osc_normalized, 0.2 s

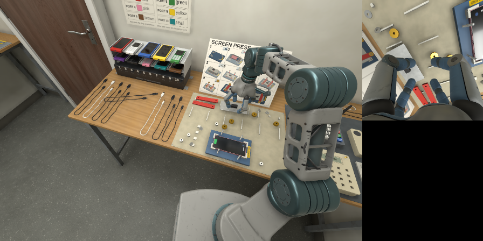R 592 -34 96, -1 0 -100, -21 98 0, 56, tips 0 -35 158, 38 0 158, 0 40 158, -38 0 158. Base. Camera 13 173 692, 59 8 -80, 13 -99 0

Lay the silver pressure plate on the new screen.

[0.163, -0.026, -0.053, 0.003, -0.002, -0.251, 0.43, 0.000, 0.030, 0.000, -0.004, 0.000, 0.000, 0.000, -0.002, 0.000, 0.001, 0.000, 0.000, 0.000, 0.000, 0.000]
